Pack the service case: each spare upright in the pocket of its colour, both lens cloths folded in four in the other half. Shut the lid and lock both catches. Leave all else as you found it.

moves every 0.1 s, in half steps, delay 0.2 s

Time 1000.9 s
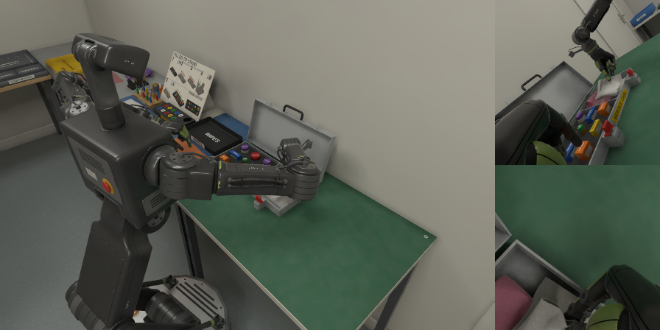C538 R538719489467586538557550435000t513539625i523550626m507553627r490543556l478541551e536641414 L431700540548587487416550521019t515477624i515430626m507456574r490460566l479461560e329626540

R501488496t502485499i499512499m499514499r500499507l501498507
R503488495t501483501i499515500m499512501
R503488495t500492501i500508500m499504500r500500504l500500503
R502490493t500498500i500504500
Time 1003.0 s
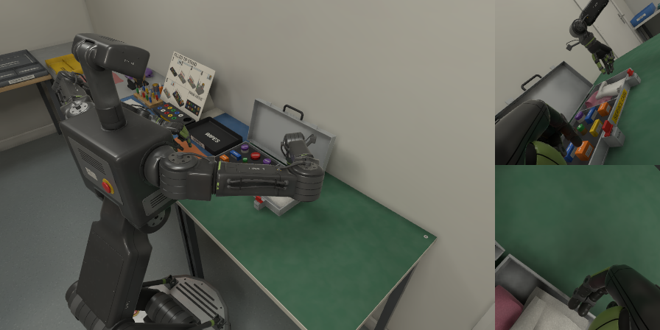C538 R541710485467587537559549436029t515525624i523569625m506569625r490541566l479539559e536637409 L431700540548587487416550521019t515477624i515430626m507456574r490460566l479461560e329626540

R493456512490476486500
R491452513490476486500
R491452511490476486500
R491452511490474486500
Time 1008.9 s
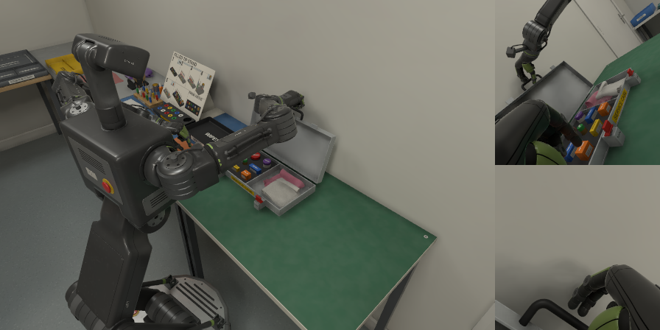C538 R548665556543582538562443554029t515525624i523569625m506569625r490541566l479539559e523619450 L431700541548587487416550521019t515477624i515430626m507456574r490460566l479461560e329626540

hold
Rt500503500i500496500m500495500
hold
Rt500503500i500496500m500495500
Rt500503500i500496500m500495500
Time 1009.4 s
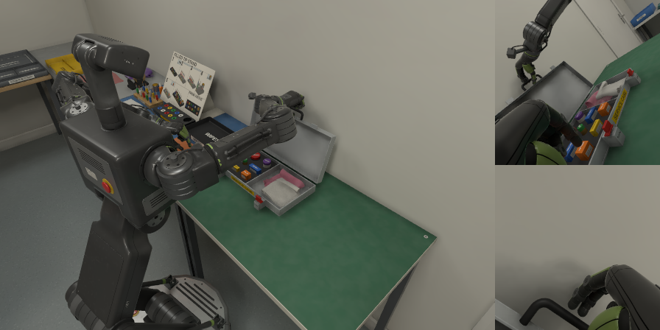C538 R548666557543582538562443554026t515527624i523568625m506567625r490541566l479539559e522620450 L431700541548587487416550521019t515477624i515430626m507456574r490460566l479461560e329626540

Ri500496500m500495500
Rt500503500i500496500m500495500
Rt500503500i500496500m500495500
Rt500503500i500496500m500495500
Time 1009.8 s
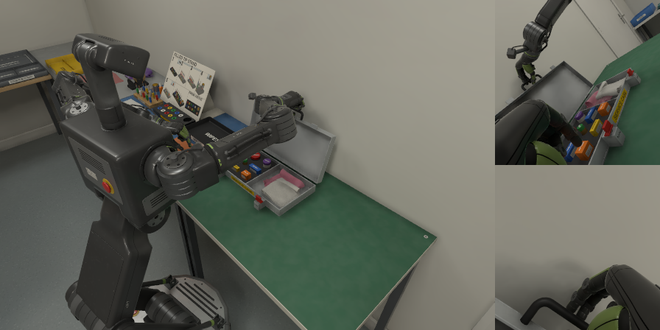C538 R548666557543582538562443554015t515531624i523562625m506560625r490541566l479539559e522620450 L431700541548587487416550521019t515477624i515430626m507456574r490460566l479461560e329626540

Rt499503500i500495500m500495500
Rt499503500i500495500m500495500
Rt500503500i500495500
Rt500504501i500495500
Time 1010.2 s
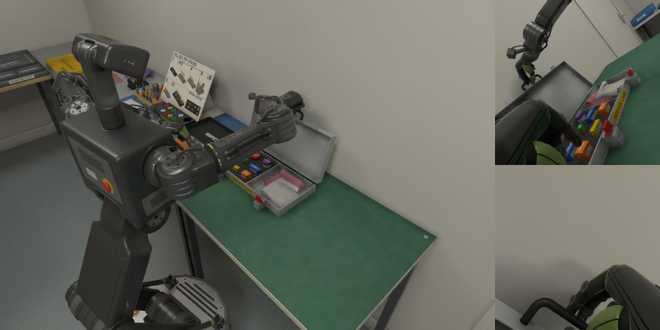C538 R548666557543582538562443554006t515535624i524557625m506554625r490541566l479539559e522620450 L431700541548587487416550521019t515477624i515430626m507456574r490460566l479461560e329626540

Rt501500500i500499500
Rt501504499i499499499m500498499r500500499
Rt501509496i499497498m500496497r500500497l500500498
Rt501513495i499495498m500494497l501500497
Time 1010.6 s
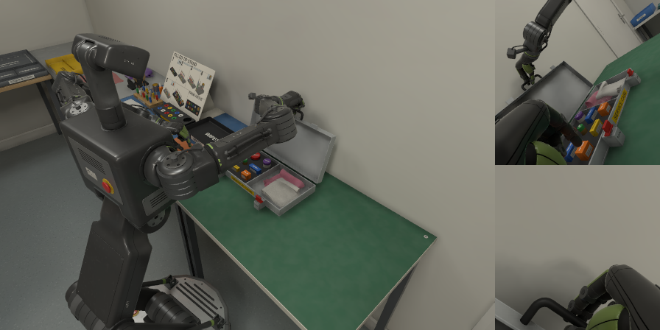C538 R548666557543582538562443554000t515536625i524552626m506551625r490541566l479539559e522620450 L431700541548587487416550521019t515477624i515430626m507456574r490460566l479461560e329626540

Rr500500497
Rt501511496m499496498r500500497l501501497
Rt501511496i499497498m499496498r500500497
Rr500500497l500500498
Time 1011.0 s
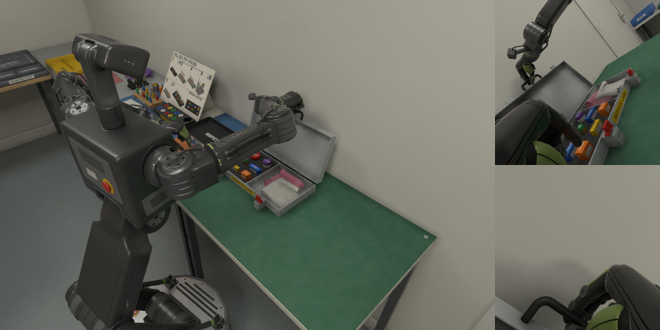C538 R548666557543582538562443554000t516539623i523549624m506547624r490540563l479539557e522620450 L431700541548587487416550521019t515477624i515430626m507456574r490460566l479461560e329626540

Ri499497499r500500497l500500498
Rl500500498
Rr499501498l500501498
hold
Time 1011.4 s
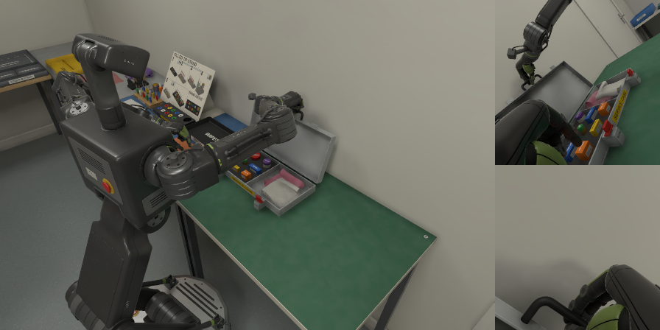C538 R548666557543582538562443554000t515539623i523549624m506546623r491540559l479540554e522620450 L431700541548587487416550521019t515477624i515430626m507456574r490460566l479461560e329626540

Rr500501499l500501499
Rr500501499l500501499
Rt501512496r500501499
R499494496t501511496
R495492491t501507498i500500499m500501500r500499502l500499501
R487490485501498502500t500502500i501505501m501507501r500499504l501499503
R480486481t500498501i501507501m501509502r500499508l500499505
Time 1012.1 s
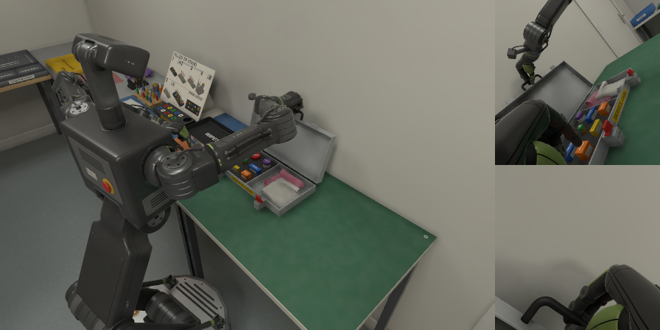C538 R548666556543582538562443554000t515539623i523549624m506546623r490542556l478541551e522620450 L431700541548587487416550521019t515477624i515430626m507456574r490460566l479461560e329626540

R475486476t499498501l500499504
R474488474499500502500i500503501m500504501
R474490474r500500502l500500502
R472492473497500503500
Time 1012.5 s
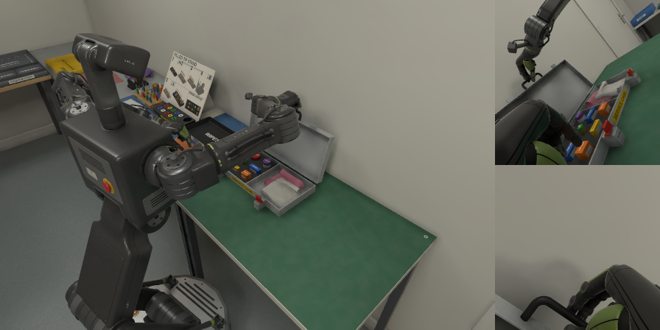C538 R544664553542582538562443554004t515537625i524557625m507556626r490540564l478540556e524618447 L431700541548587487416550521019t515477624i515430626m507456574r490460566l479461560e329626540

R472494473l500500502
R474494472i500499499
R474496472499500502500m500499499
R474496472497500503500i500498499
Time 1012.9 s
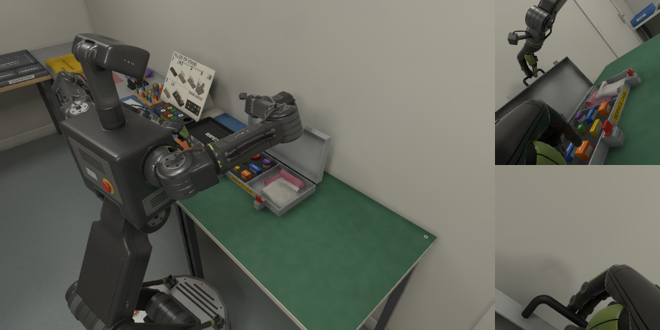C538 R538662548541583537563445555006t515537625i524558626m506558626r490540566l478540558e526615444 L431700541548587487416550521019t515477624i515430626m507456574r490460566l479461560e329626540

R472498474497500503500m500499499
R472498474l501499501
R472498473499500502500m500499500
R472498473499500502500
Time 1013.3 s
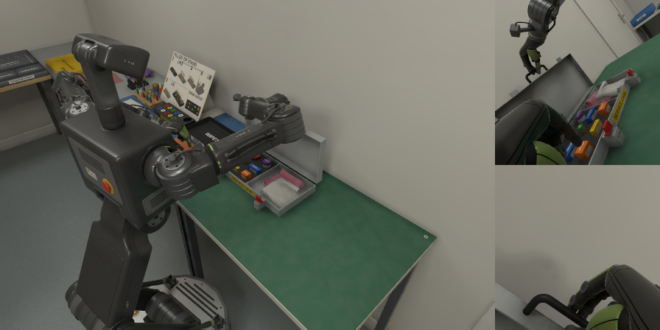C538 R532662542539585536563447556005t515537625i524557625m506557625r490540566l478540559e527614442 L431700541548587487416550521019t515477624i515430626m507456574r490460566l479461560e329626540

R474500474499500502500i500498500
R477502477499500502500
R482502480
R486500485498500501500
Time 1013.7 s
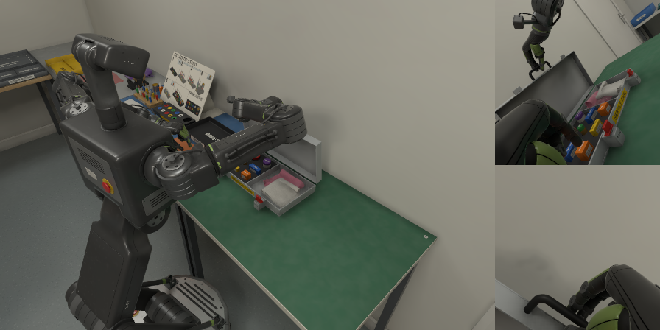C538 R527662537538586535564448557005t515537625i524556625m506556625r490540566l479539560e528613440 L431700541548587487416550521019t515477624i515430626m507456574r490460566l479461560e329626540

R490500488
hold
hold
Ri499500500
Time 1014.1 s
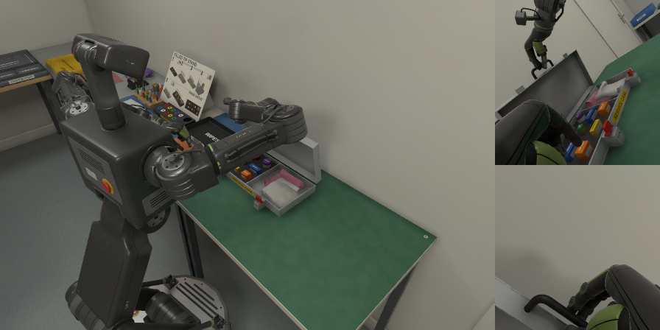C538 R524663535538586534564449557004t515537625i524556625m506556625r490540566l479539560e528613439 L431700541548587487416550521019t515477624i515430626m507456574r490460566l479461560e329626540

hold
R497498497
R491500490499500502500
R483504484i501500500
R478506479499502502500
R473508476497502503500i501500500
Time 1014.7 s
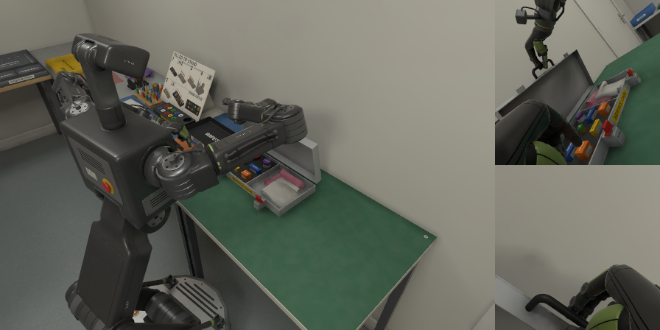C538 R522663534537587533565450558004t515537625i523556626m506556625r490540566l479539560e528613439 L431700541548587487416550521019t515477624i515430626m507456574r490460566l479461560e329626540

R470510473
R469512471499500502500e500496500
R469514471497500503500
R469514471i499500500
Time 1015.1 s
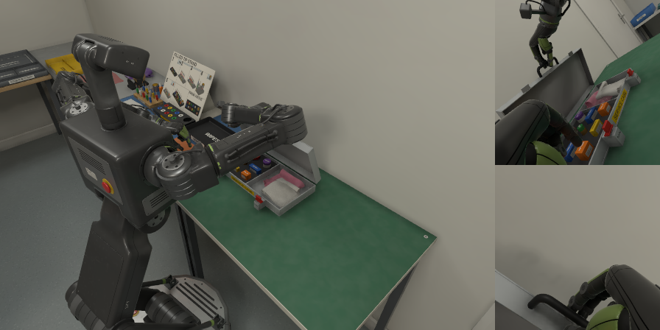C538 R517666529536588532566452558005t515537625i524556626m506556625r490540566l479539560e528613439 L431700541548587487416550521019t515477624i515430626m507456574r490460566l479461560e329626540

R469516471
R471518471499500502500
R472520473
R474520472500500500500
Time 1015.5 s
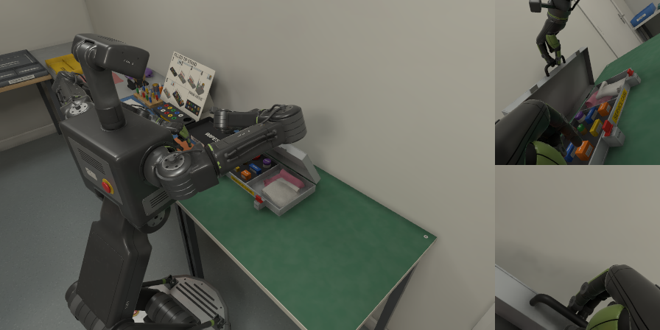C538 R510669523535589531567454558005t515537625i523556626m506556625r490540566l479539560e527613440 L431700541548587487416550521019t515477624i515430626m507456574r490460566l479461560e329626540

R472522474
R474524474
R474526474501500498500
R475526476e487506522
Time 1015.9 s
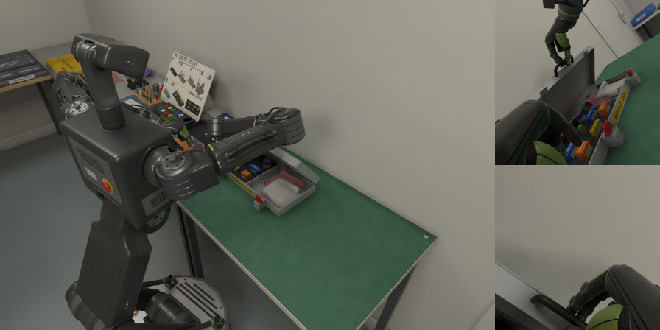C538 R504674518534589530567454558005t515537625i523556626m506556625r490540566l479539560e527616442 L431700541548587487416550521019t515477624i515430626m507456574r490460566l479461560e329626540

R475526478501500498500e483496528
R477526477t501501499e484500525
R477530477502500499500e481504528
R477532477502500499500e479502531
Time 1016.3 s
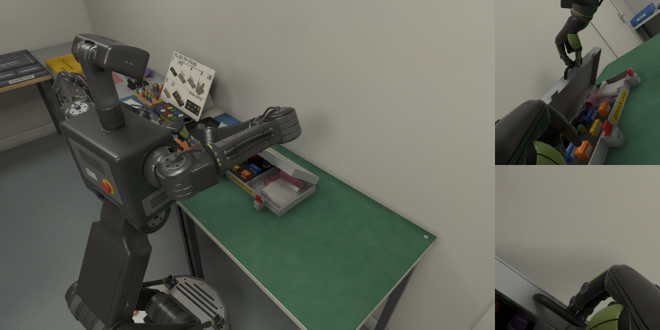C538 R499680514536588531566453558005t515537625i523556626m506556625r490540566l479539560e525618446 L431700541548587487416550521019t515477624i515430626m507456574r490460566l479461560e329626540

R480532479501500498500e483512528
R480532481t500501500e481512528
R483534482501500498500e477508531
R483534482e479514529
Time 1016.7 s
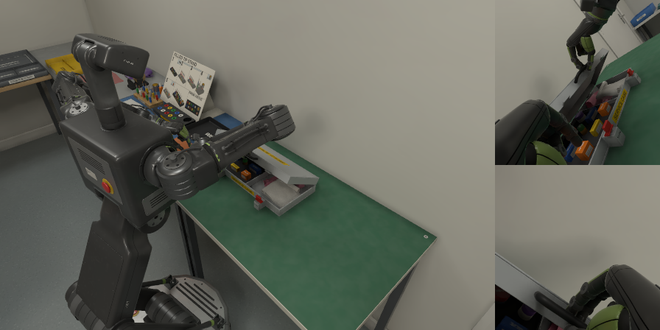C538 R494688509537587532566451557005t515537624i523556626m506556625r490540566l479539560e521619452 L431700541548587487416550521019t515477624i515430626m507456574r490460566l479461560e329626540

R483536484t500502500e485530521
R485536483501500498500
R487538485
R487538485502500499500
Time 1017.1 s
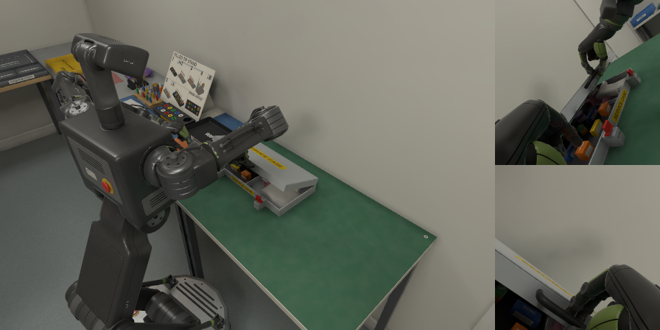C538 R490696506538587533565450557005t515536625i523556626m506556625r490540566l479539560e517623458 L431700541548587487416550521019t515477624i515430626m507456574r490460566l479461560e329626540

R488538487502500499500
R489538489501500498500t500502499
R491532490e481524516
R493526491t500503499e485516513
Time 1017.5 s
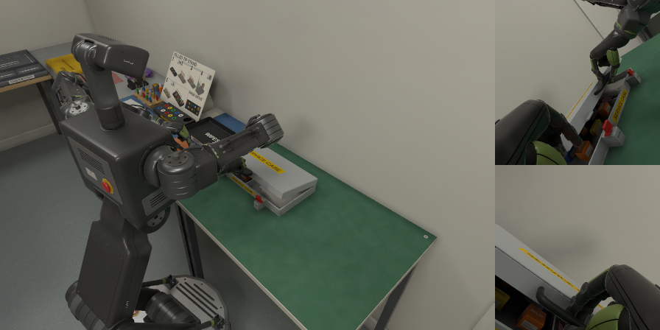C538 R488705503539586534564448557005t515537625i523556626m506557625r490540566l479539560e514631461 L431700541548587487416550521019t515477624i515430626m507456574r490460566l479461560e329626540

R496520493502500499500e485510513
R496514495
hold
hold
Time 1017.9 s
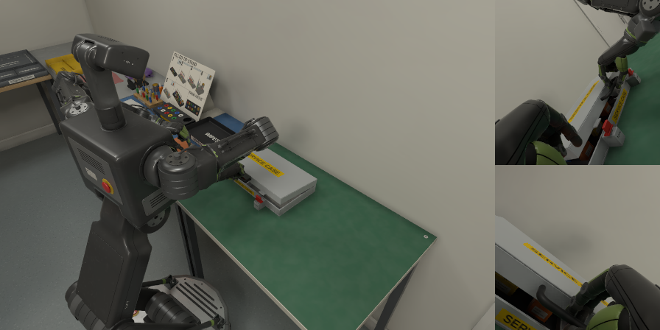C538 R486710502540585535564447556005t515537624i523557626m506557625r490540566l479539560e510636463 L431700541548587487416550521019t515477624i515430626m507456574r490460566l479461560e329626540

Rt499503499
Ri501499499
R499498496
R501500496m499498499
R501502496
R498506494t500502500i499499500
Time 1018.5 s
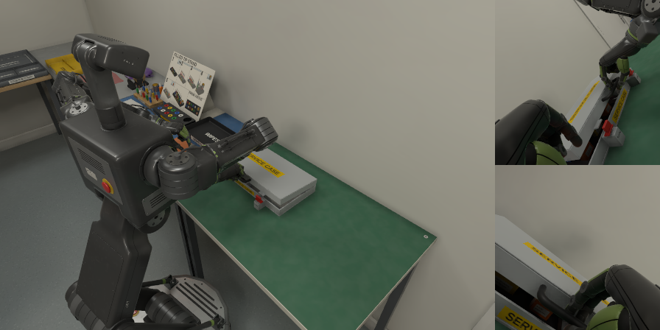C538 R486711502539585535564447556005t515537624i525557625m506557625r490540566l479539560e510636464 L431700541548587487416550521019t515477624i515430626m507456574r490460566l479461560e329626540

R498508494499500498500m500498500e493504506
R500508494e490500509
R500508494
R499508496502500499500
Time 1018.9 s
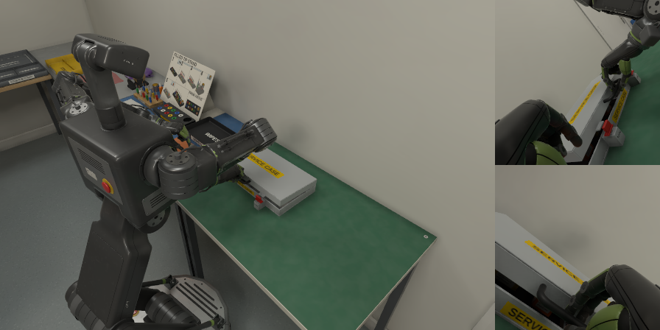C538 R486713502540585535564447556005t515537625i524557625m506557626r490540566l479539560e509637464 L431700541548587487416550521019t515477624i515430626m507456574r490460566l479461560e329626540

R499508496t500503499i499498499
R498508494m501498499
R499510496e490504507
R499510496
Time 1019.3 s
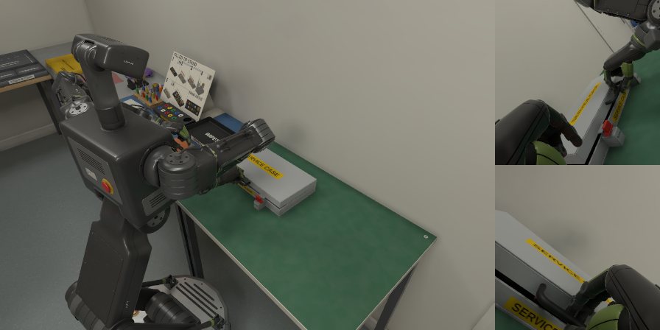C538 R486715502540584535563446556005t515537625i523557625m506557626r490540566l479539560e508639465 L431700541548587487416550521019t515477624i515430626m507456574r490460566l479461560e329626540

R499508496i500498500m500498499
R499506496m499498499
R499504496501500498500t499503499
R499504496m499498498
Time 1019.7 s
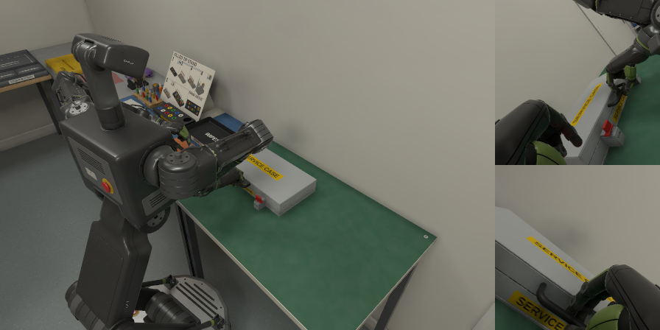C538 R486718501540584535563446556004t515537625i523557625m507556626r490540566l479539560e506640466 L431700541548587487416550521019t515477624i515430626m507456574r490460566l479461560e329626540

R499504496500500500500
Rt500501499i500498499
Rt500499500m500498499
hold
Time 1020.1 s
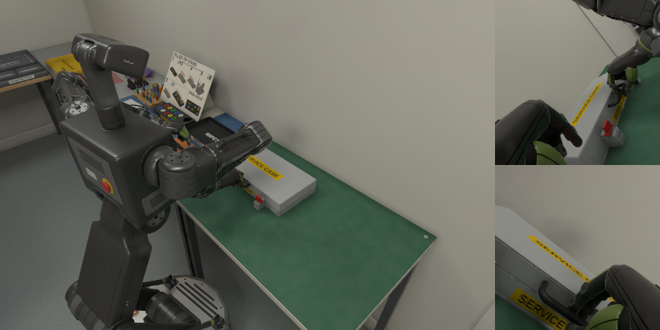C538 R486719501541584536563446555002t515540624i524556625m506556625r490540566l479539560e506641466 L431700541548587487416550521019t515477624i515430626m507456574r490460566l479461560e329626540

Rt500498501
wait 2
Li500499500
Rm500498500 Lt500505501i500492501m499500506
Lt500517502i500481502m498496524
Lt500526501i506472500m498468545
Rm501499500 Lt500528497i507476497m501445541
Lt501519496i505486497m501450522
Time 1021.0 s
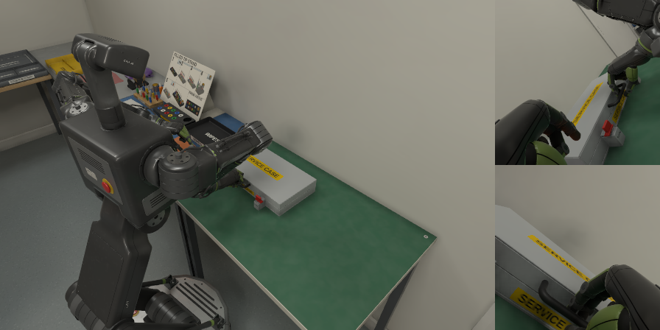C538 R486719501541584536563446555004t514537625i524556625m506556625r490540566l479539560e506641466 L431700541548587487416550521038t515488626i516414628m505455592r490460566l479461560e329626540

Li503494498m501471504
Rm500499499 Lm500486500
Lm500493500
Rt501498500i499500500m500501499
